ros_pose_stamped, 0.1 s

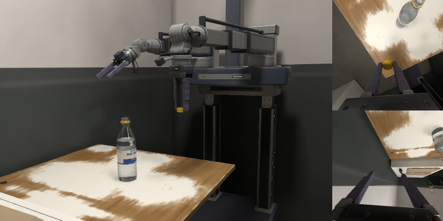R 634 -368 1105, 78 -26 -57, 32 95 0, 80. L 731 51 1002, -1 0 -100, -40 -91 0, 31. Camera 1571 468 1129, -86 -49 -14, -49 87 -2
right_pose: {position: {x: 0.6335, y: -0.3676, z: 1.1049}, orientation: {x: 0.146, y: 0.873, z: -0.075, w: 0.459}}
right_gripper: {position: 0.0800}
left_pose: {position: {x: 0.7309, y: 0.0510, z: 1.0021}, orientation: {x: 0.978, y: -0.207, z: -0.003, w: 0.000}}
left_gripper: {position: 0.0307}

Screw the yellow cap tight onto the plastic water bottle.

right_pose: {position: {x: 0.6333, y: -0.3678, z: 1.1137}, orientation: {x: 0.146, y: 0.875, z: -0.074, w: 0.456}}
left_pose: {position: {x: 0.7300, y: 0.0510, z: 1.0118}, orientation: {x: 0.978, y: -0.207, z: -0.002, w: 0.000}}
left_gripper: {position: 0.0252}
